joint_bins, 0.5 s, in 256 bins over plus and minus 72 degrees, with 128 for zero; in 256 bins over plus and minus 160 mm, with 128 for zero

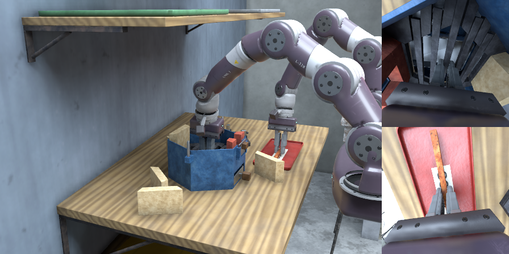R joints 19 14 33 108 23 31 49, 365 -248 19, 0 21 -98, 100 2 0, 12. L joints -13 37 9 84 15 44 -86, 532 36 80, 8 -20 -98, 100 2 8, 12. Torso joints 689. Base. Camera 77 1086 513, 42 -86 -29, -90 -44 -1

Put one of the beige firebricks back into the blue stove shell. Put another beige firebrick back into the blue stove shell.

128 128 128 128 128 128 128 69 128 128 128 128 127 128 129 72 128 128 128 128
